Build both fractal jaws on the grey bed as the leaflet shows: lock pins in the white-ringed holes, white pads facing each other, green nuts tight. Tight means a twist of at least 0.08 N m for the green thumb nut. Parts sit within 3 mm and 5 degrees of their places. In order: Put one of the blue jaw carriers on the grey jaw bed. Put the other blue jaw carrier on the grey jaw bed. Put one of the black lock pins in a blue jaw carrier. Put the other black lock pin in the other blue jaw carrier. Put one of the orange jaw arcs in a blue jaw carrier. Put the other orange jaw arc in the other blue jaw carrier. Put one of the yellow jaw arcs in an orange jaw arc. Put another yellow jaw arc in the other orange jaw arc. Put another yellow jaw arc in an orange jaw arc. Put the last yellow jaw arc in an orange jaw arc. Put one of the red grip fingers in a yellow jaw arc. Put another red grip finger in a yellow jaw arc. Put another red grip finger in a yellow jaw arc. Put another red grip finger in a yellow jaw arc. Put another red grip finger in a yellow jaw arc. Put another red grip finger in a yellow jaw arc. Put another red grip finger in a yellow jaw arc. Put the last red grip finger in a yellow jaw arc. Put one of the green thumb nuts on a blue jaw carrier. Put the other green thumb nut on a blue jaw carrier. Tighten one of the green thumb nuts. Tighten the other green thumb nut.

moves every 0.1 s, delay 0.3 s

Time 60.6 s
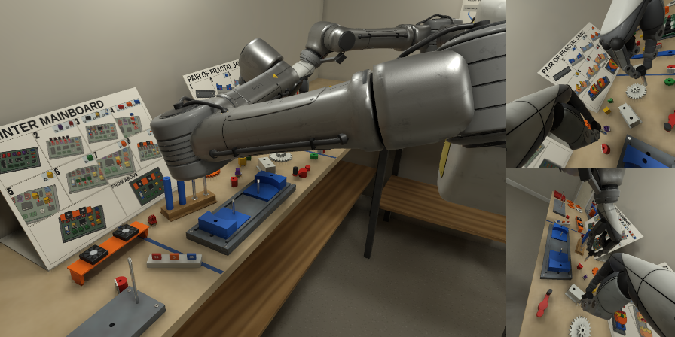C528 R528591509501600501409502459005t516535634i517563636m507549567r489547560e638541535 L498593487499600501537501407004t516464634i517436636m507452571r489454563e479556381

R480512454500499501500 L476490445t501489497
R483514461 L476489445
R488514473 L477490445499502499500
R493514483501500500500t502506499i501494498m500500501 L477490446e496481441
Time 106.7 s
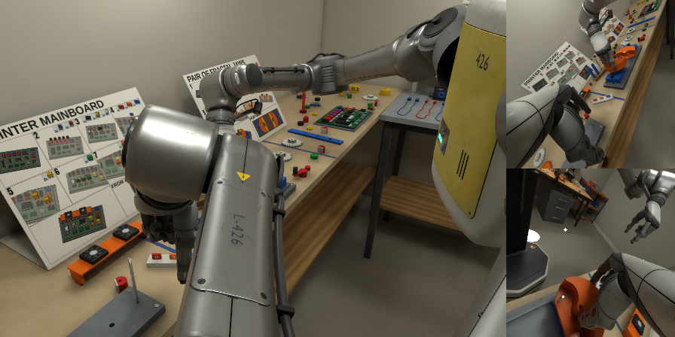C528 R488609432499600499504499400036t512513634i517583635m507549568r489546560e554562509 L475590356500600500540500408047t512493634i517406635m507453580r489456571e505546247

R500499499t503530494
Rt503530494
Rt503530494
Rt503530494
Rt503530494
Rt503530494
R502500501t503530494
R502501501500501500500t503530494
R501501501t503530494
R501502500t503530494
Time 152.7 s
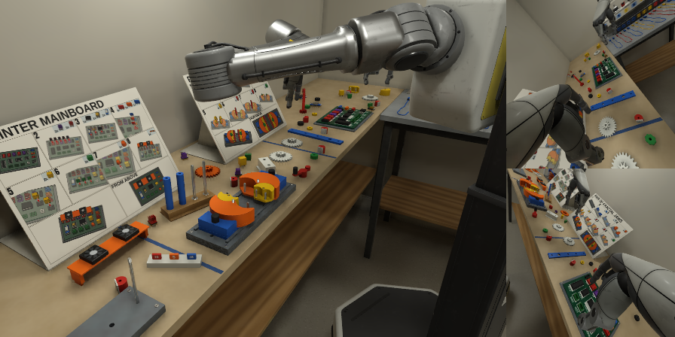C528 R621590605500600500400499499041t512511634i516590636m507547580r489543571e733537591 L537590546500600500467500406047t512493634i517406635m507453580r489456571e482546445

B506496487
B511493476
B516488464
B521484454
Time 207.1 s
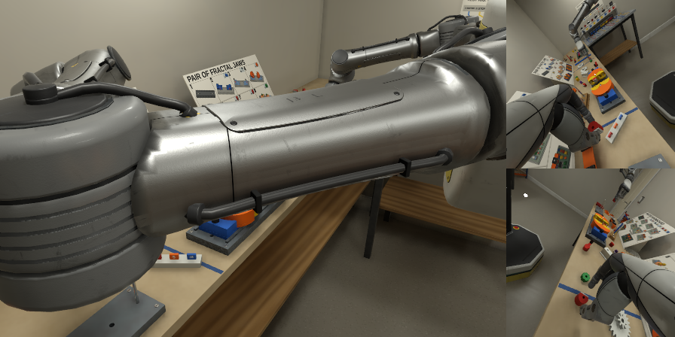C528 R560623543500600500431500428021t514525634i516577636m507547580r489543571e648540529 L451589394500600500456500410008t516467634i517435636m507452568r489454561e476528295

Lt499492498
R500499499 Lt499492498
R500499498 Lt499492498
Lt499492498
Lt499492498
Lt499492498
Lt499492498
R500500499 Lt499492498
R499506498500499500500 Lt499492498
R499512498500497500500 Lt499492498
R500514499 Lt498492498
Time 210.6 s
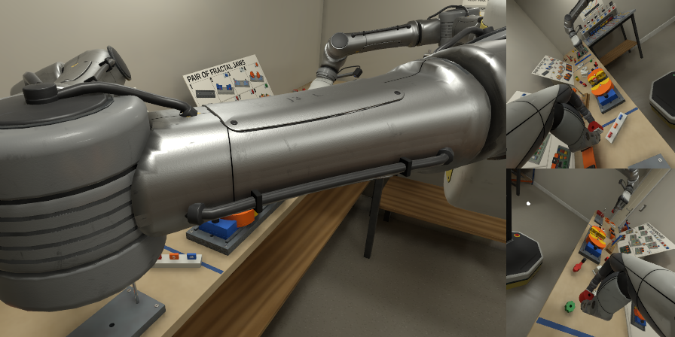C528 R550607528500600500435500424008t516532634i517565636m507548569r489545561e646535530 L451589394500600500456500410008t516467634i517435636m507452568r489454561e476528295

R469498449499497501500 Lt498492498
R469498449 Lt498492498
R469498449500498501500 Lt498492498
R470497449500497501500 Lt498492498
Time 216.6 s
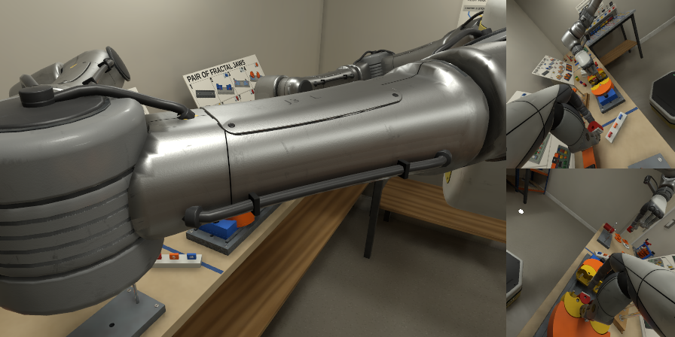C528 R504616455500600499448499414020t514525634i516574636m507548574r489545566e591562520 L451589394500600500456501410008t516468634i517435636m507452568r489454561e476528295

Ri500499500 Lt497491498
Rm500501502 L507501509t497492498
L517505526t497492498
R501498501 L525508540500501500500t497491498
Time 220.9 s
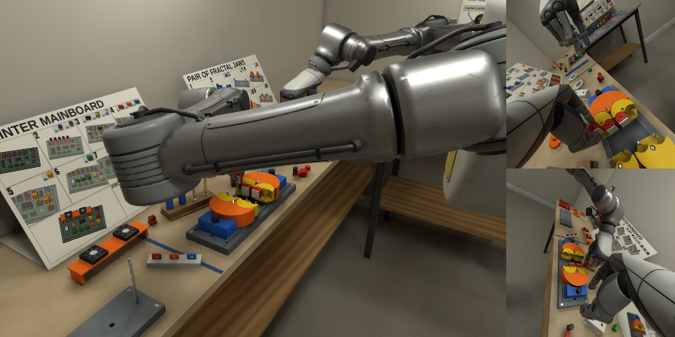C528 R531589483500600500408500460018t515527634i516575635m507547580r489543571e634540532 L493614463501600501447501415008t516468634i517435636m507452568r489454561e471551355

Lt497492498
Lt497492498
L500501499t497491498
L500503498t497491498
L500504498t497492498
L501504498t497492498
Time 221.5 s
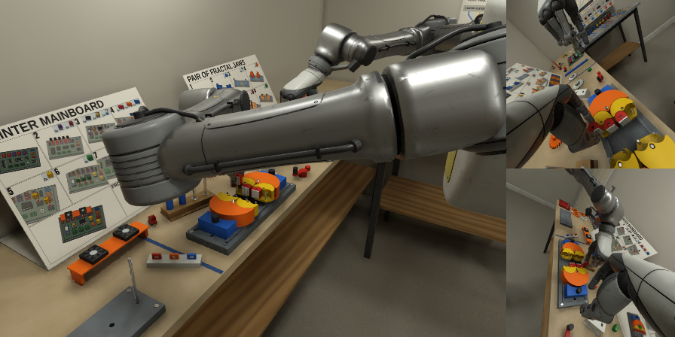C528 R531589483500600500408500460018t515526634i516575635m507547580r489543571e634540532 L492614463500600501447501415008t516468634i517435636m507452568r489454561e471552355

Lt497492498
Lt497492498
L500499499t497492498
Lt497492498
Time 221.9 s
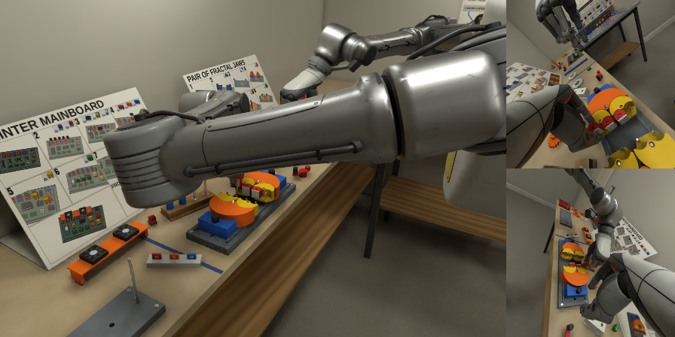C528 R531589483500600500408500460018t515527634i516575635m507547580r489543571e634540532 L492616463500600501447501415008t516468634i517435636m507452568r489454561e472553355

Lt497492498
L501499499501501500500t497492498
Lt497492498
Lt497492498
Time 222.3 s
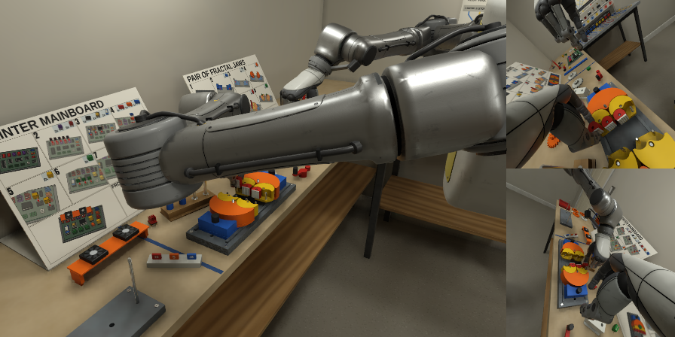C528 R531589483500600500408500460018t515527634i516575635m507547580r489543571e634540532 L492616463500600501447501415008t516468634i517435636m507452568r489454561e472553355

L500499499t498494498i501506498
Lt499498499i500502499
Lt500501500i500499500
hold
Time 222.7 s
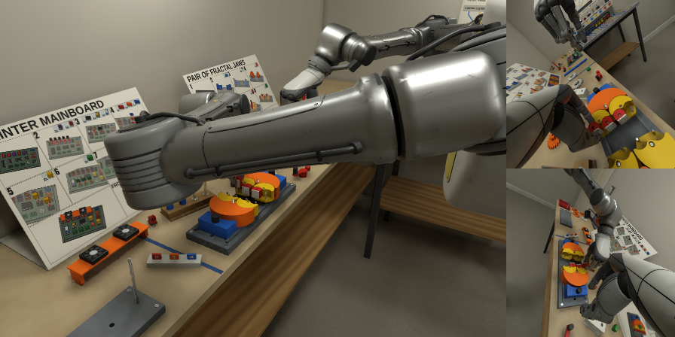C528 R531589483500600500408500460018t515527634i516575635m507547580r489543571e634540532 L492616463501600501446501416008t516468634i517435636m507452568r489454561e472553355

Lt500501500i500499500
Li500499500
Lt499503500i499497500
Lt499506500i499492500m500500502r500501503
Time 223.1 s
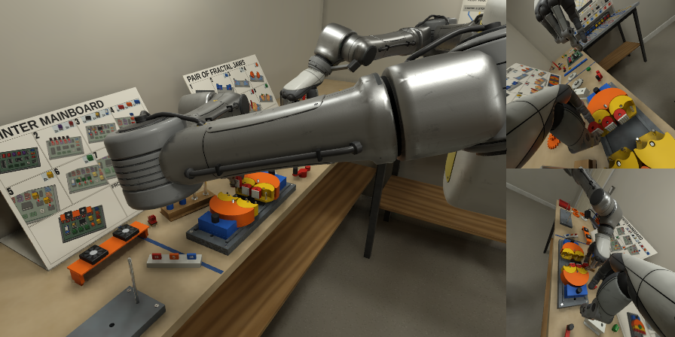C528 R531589483500600500408500460018t515527634i516575635m507547580r489543571e634540532 L492616463501600501446501416011t515469634i517433636m507452568r489454561e472553355

Lt499504500m500503505r500501506
Li500496500m500501507r500501506
Lt500499500m500500504r500501506
Lm500500503
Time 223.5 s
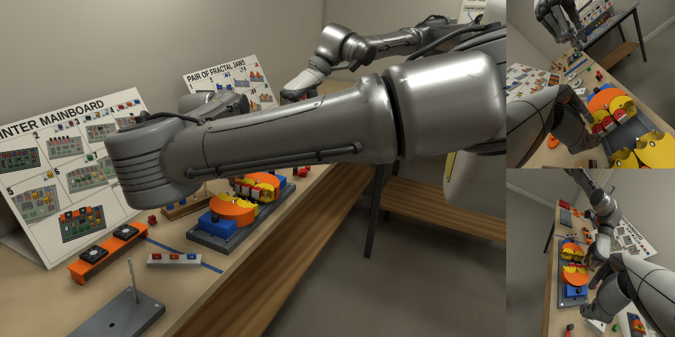C528 R531589483500600500408500460018t515527634i516575635m507547580r489543571e634540532 L492616463501600501446501416016t515472634i516430636m507452569r489455562e472553355

Lm499500502
L501497499m499500502r500500501
L501494499m500500502
L500488499m500500502
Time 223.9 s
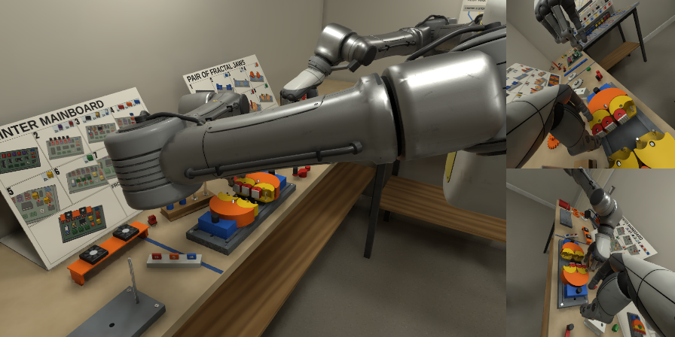C528 R531589483500600500408500460018t515527634i516575635m507547580r489543571e634540532 L492616463501600501446501416018t515474634i516425636m507453575r489456570e472553355

R497501499500501500500 L500482497m500500502
R481508500500504500500 L499474492500499500500m500500502
R463517501500508500500 L497469484500497500500m500499502
R450523502500511500500 L494473469500495499500
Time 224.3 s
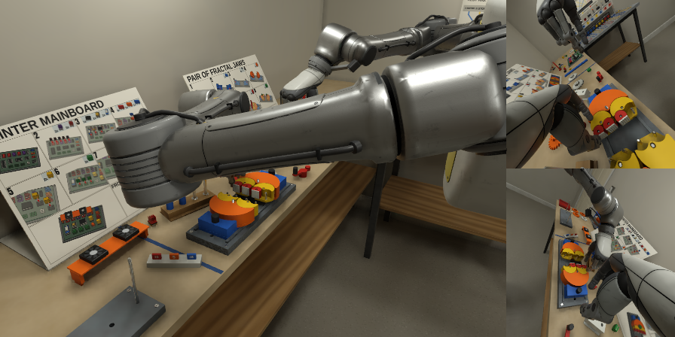C528 R531589483500600500408500460018t515527634i516575635m507547580r489543571e634540532 L492614463501600501446501416018t515473634i516425636m507454578r489456571e472552355

R446524503501512500500 L491480454499493499500e492483454
R445525502501512500500 L490485446499492500500
R446525502501512501500 L490487444499492500500
R452529502501511501500 L490488444499492500500
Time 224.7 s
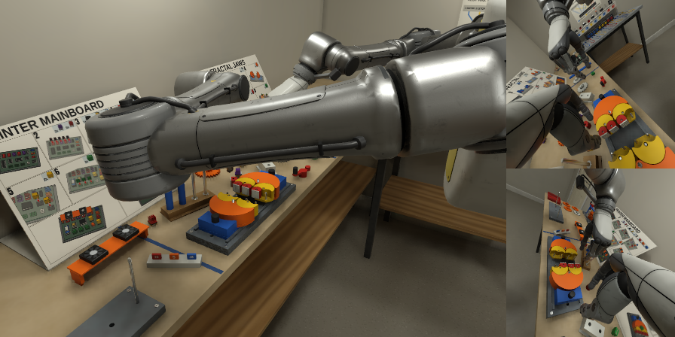C528 R518596484500600499405500469018t515527634i516575635m507547580r489543571e621550530 L491603457500600502450502414018t515473634i516425636m507453580r489456571e469546348

R460532502501509502500 L490489445499491499500
R474531501501506502500 L490488445499491500500
R487527500 L490489445499492500500
R495520500 L490488445499492500500
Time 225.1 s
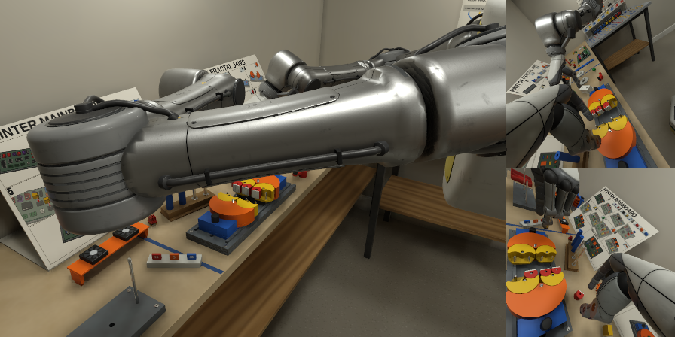C528 R496607486502600499401502485018t515527634i516575635m507547580r489543571e602563524 L486597435500600501460501408018t515473634i516425636m507453580r489456571e468540324

R499515500501501501500 L490488447499492499500
R501510500 L492490455499493499500
R501506501 L494493466499494499500
R501503500 L497496482499497500500
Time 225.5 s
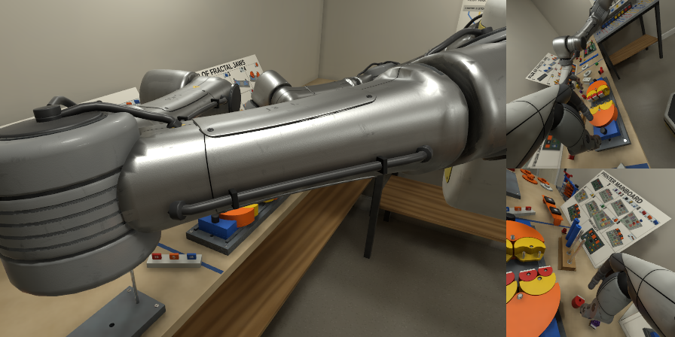C528 R488619486501600499400501490018t515527634i516575635m507547580r489543571e597571519 L482592412499600501472501404018t515473634i516425636m507453580r489456571e474533300

R501502500
hold
hold
R501499500
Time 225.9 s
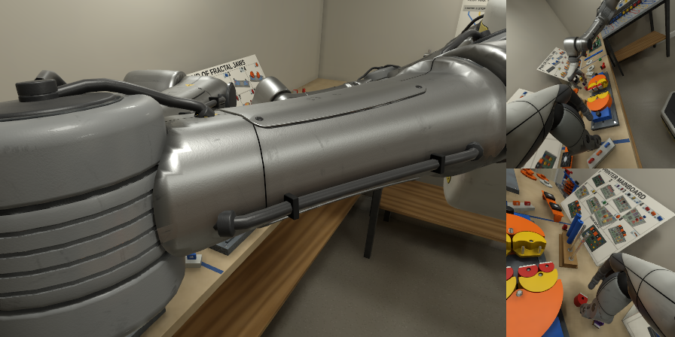C528 R488622486500600500400500491018t515527634i516575635m507547580r489543571e597573518 L479589397500600501480501402018t515473634i516425636m507453580r489456571e481526286

hold
hold
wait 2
R502499501 L502500501
hold
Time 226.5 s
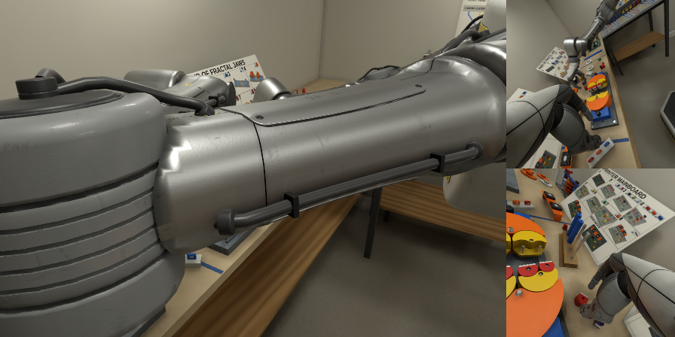C528 R488623486500600500400500491018t515527634i516575635m507547580r489543571e597573517 L479589397500600500480500402018t515473634i516425636m507453580r489456571e481526286

hold
L501499500
hold
R501503499
R500510499500499500500e498502498
R500514499e498503497
R501513500
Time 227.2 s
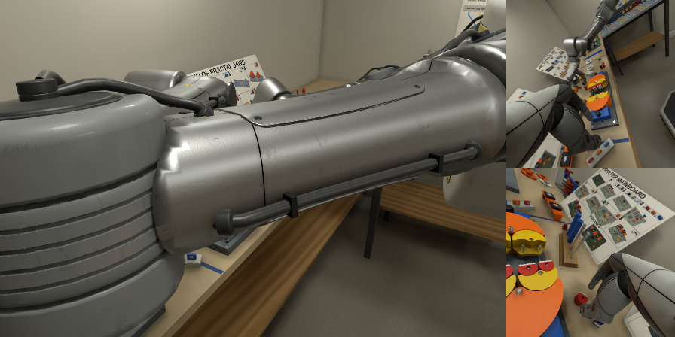C528 R488623486500600500400500491018t515527634i516575635m507547580r489543571e597573518 L479589398500600500480500402018t515473634i516425636m507453580r489456571e481526286

R502511500t500504500i500496500
R501506500t501505500i500495500
R501502500t501505500i500495500
Rt501505500i501495500
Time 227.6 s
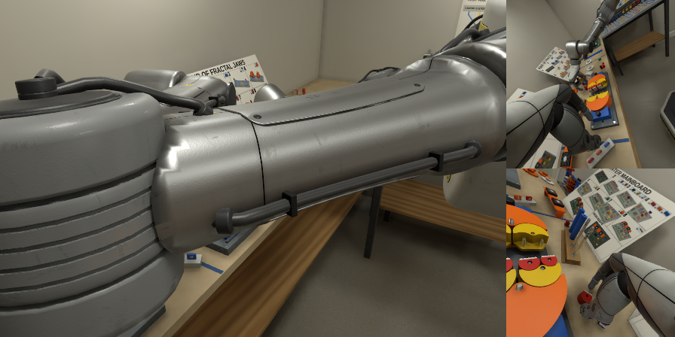C528 R488628486500600500400500490018t515527634i516575635m507547580r489543571e597574517 L479589398500600500480500402018t515473634i516425636m507453580r489456571e480526286

Rt501504500i501495500
Rt501504500i501495500
Rt500502499i500497499
Rt501507498i501493498m500500497r500500498
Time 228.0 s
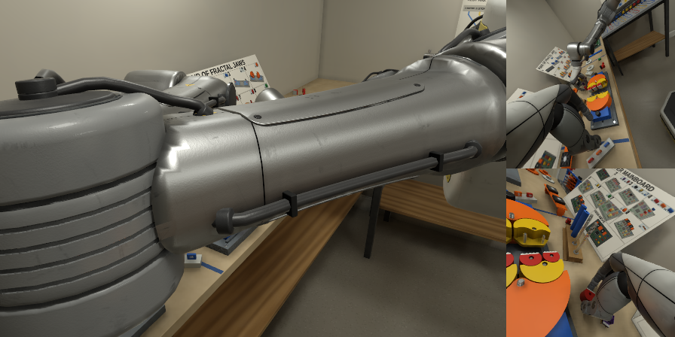C528 R488630486500600500400500490009t516532634i516569636m507547580r489543571e597575516 L479589398500600500480500402018t515473634i516425636m507453580r489456571e480526286

Rt501508497i501493497r500500497
Rt501509498i501492498m500500496r500500497
R501497500t501508498m500500497r500500497
R501495500t501508498m500500497r500500497
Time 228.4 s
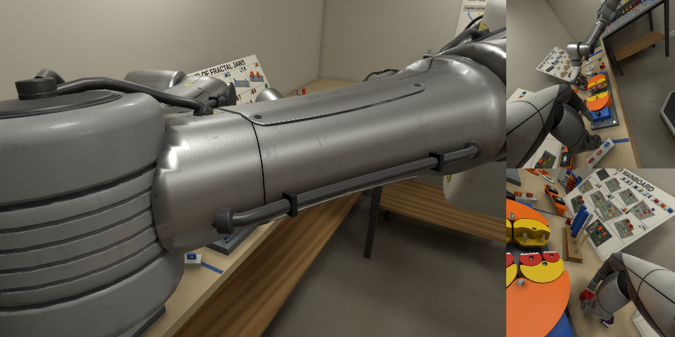C528 R488630486500600500400500490008t516533634i517567636m507547580r489544571e597575516 L479589398500600500480500402018t515473634i516425636m507453580r489456571e480526286

R501484500t501508498m500500497r500500497
R501469500
R502457497500498500500t501508498m500500497r500501497
R505454492500494500500
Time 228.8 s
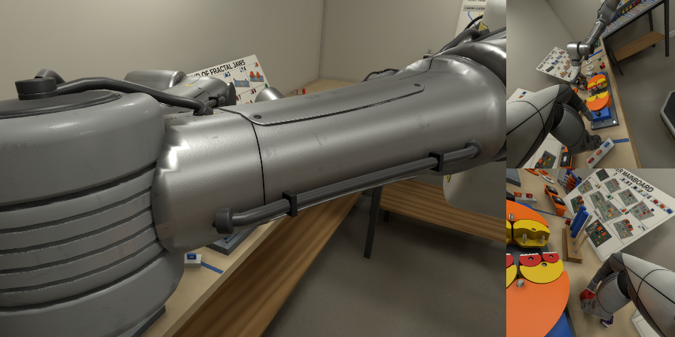C528 R488629486500600500400500490007t516534634i517567636m507547575r489544567e597575516 L479589398500600500480500402018t515473634i516425636m507453580r489456571e480526286

R512461482500486500500t501508498m500500497r500501498
R522475468500476500500
R528487458499468500500t501508498m500501498r500501498
R530493454499465500500
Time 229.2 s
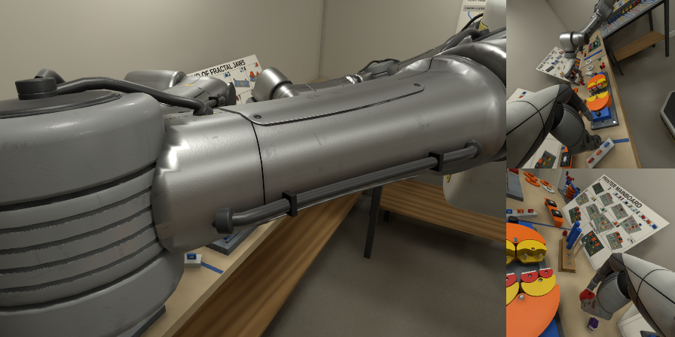C528 R489614485500600500401500487007t516534634i517567636m507547572r489544563e597567520 L479589398500600500480500402018t515473634i516425636m507453580r489456571e480526286

R530496454499465500500
R529498456499466500500
R525502462498471499500
R518506472498479499500
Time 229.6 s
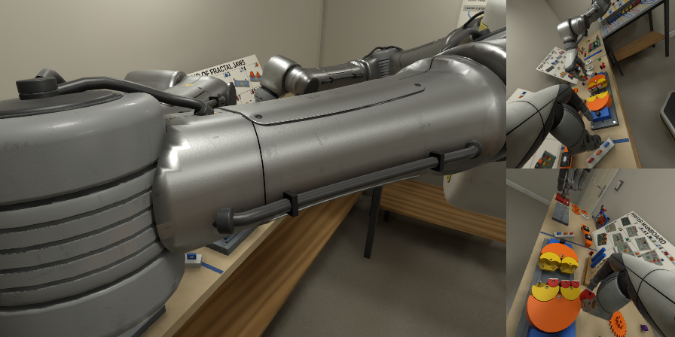C528 R499606469499600501414499449007t516534634i517567636m507548569r489546561e598560524 L479589398500600500480500402018t515473634i516425636m507453580r489456571e480526286

R512510483499486499500
R507511491
R504510496499497500500
R502508498
